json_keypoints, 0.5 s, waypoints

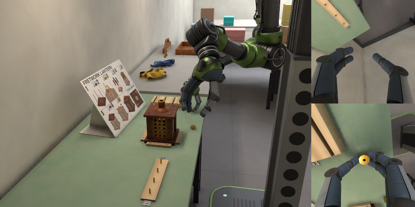R 364 -157 799, 0 0 -100, -98 20 0, 16, tips 0 -17 144, 12 17 146, -12 17 146. L 271 558 1105, 25 43 -87, -78 62 9, 46, tips 0 32 146, 12 -31 146, -12 -31 147. Base. Camera 197 1335 1441, 22 -90 -38, -97 -23 -3
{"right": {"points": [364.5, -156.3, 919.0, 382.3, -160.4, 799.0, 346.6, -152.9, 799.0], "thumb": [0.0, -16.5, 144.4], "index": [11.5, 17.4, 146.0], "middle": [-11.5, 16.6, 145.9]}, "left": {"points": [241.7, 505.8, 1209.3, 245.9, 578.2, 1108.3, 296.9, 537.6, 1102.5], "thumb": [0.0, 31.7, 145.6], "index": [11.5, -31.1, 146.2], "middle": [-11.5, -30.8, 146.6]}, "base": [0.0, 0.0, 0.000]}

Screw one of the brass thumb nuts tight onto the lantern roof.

{"right": {"points": [355.7, -136.5, 965.0, 378.1, -134.5, 846.7, 357.0, -131.1, 844.7], "thumb": [0.0, -5.9, 140.4], "index": [11.5, 8.6, 143.3], "middle": [-11.5, 7.4, 142.8]}, "left": {"points": [241.6, 505.8, 1209.3, 245.7, 578.4, 1108.3, 297.0, 537.4, 1102.5], "thumb": [0.0, 31.6, 145.7], "index": [11.5, -30.5, 146.1], "middle": [-11.5, -30.7, 146.5]}, "base": [-0.2, -0.1, 0.000]}
